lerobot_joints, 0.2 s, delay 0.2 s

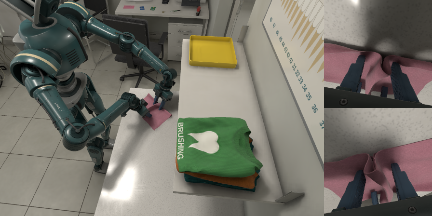R joints 64 47 -91 109 -125 53 26, 463 -120 927, 33 31 -89, -69 73 0, 43. L joints 75 -11 -98 23 -68 80 -106, 521 -62 927, -30 -27 -92, 68 -73 0, 42. Torso joints 507. Base. Camera 597 -778 1813, -5 62 -78, 100 7 0
{"right_j1.pos": 64.3, "right_j2.pos": 46.7, "right_j3.pos": -90.7, "right_j4.pos": 108.8, "right_j5.pos": -125.1, "right_j6.pos": 52.9, "right_j7.pos": 26.5, "right_grip.pos": 39, "left_j1.pos": 74.6, "left_j2.pos": -11.5, "left_j3.pos": -98.4, "left_j4.pos": 23.3, "left_j5.pos": -67.7, "left_j6.pos": 80.1, "left_j7.pos": -106.4, "left_grip.pos": 38, "t1.pos": 507.1, "forward.pos": 0.0, "left.pos": 0.0, "turn_left.pos": 0.0}

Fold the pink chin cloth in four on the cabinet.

{"right_j1.pos": 64.2, "right_j2.pos": 46.6, "right_j3.pos": -90.6, "right_j4.pos": 108.9, "right_j5.pos": -125.5, "right_j6.pos": 53.1, "right_j7.pos": 27.2, "right_grip.pos": 33, "left_j1.pos": 74.5, "left_j2.pos": -11.8, "left_j3.pos": -98.2, "left_j4.pos": 22.3, "left_j5.pos": -67.5, "left_j6.pos": 80.7, "left_j7.pos": -106.9, "left_grip.pos": 32, "t1.pos": 506.8, "forward.pos": -0.2, "left.pos": -0.1, "turn_left.pos": 0.0}
